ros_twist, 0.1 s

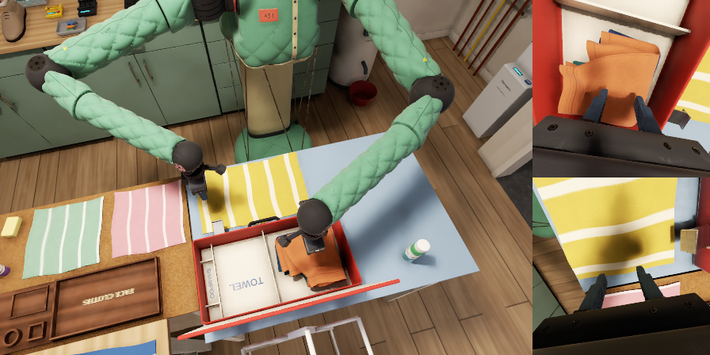R 606 -391 911, 0 0 -100, 100 0 0, 51. L 872 -100 922, 0 1 -100, -100 0 0, 46. Base. Camera 1119 -261 1836, -48 9 -87, 23 97 -3

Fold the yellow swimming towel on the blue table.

right_twist: {linear: {x: 0.000, y: 0.000, z: 0.000}, angular: {x: 0.00, y: 0.00, z: 0.00}}
right_gripper: {position: 0.051}
left_twist: {linear: {x: -0.014, y: 0.008, z: 0.050}, angular: {x: 0.00, y: 0.00, z: 0.00}}
left_gripper: {position: 0.046}
cmd_vel: {linear: {x: 0.000, y: 0.000}, angular: {z: 0.00}}
